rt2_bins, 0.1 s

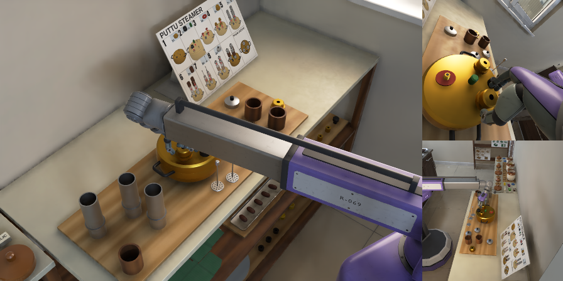R 698 298 132, -1 -1 -100, -24 -97 1, 54, tips 15 13 122, 24 81 123, 6 81 123, -8 30 72, -18 31 66. Base. Camera -201 689 1148, 62 -33 -71, -48 -88 -1

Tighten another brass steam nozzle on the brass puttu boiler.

0 128 128 128 129 129 146 110 128 128 128 128 128 128 128 128 128 128 128 130 128 129 129 128 128 128
